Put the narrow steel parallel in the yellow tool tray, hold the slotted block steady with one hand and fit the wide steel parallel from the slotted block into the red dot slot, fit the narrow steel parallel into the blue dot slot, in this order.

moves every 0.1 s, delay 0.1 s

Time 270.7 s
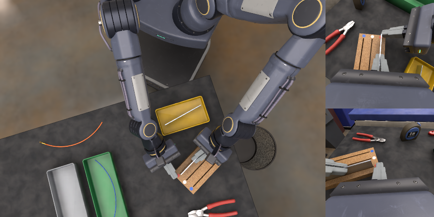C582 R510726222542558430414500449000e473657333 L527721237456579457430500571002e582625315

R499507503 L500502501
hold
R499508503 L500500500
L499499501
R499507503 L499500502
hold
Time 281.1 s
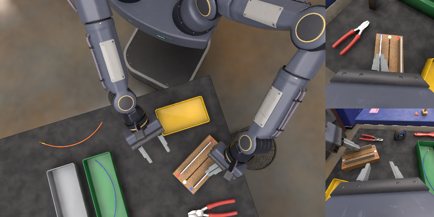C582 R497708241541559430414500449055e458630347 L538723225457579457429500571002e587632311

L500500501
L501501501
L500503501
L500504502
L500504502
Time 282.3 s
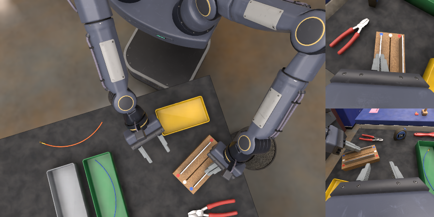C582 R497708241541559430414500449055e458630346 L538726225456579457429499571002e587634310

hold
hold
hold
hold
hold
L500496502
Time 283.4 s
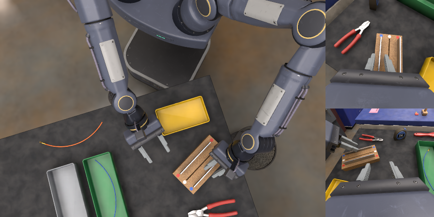C582 R497708241541559431414500449055e458630347 L539720227456579457429499571026e587631313

L504460517500500500525e497478526
L504461528e496475534
L503468531500500500517e494476533
L501477525
L500488515
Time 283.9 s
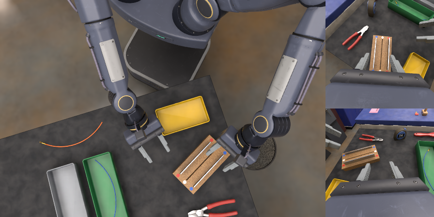C582 R497708241541559430414500449055e458630347 L541702237457579456429500571060e585618328

L499495507
hold
hold
hold
hold
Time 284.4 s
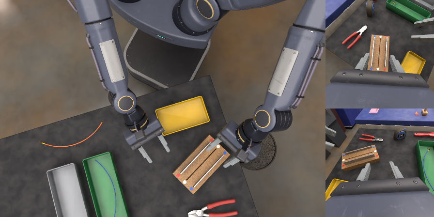C582 R497708241541559431414500449055e458630346 L541700240457579457429500571060e583616332

hold
hold
hold
hold
hold
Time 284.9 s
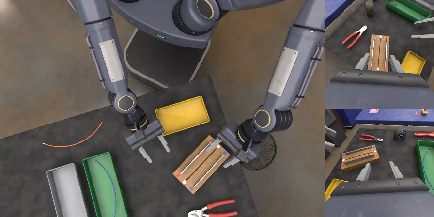C582 R497708241541559430414500449055e458630346 L541700240457579457429500571060e583616332

done
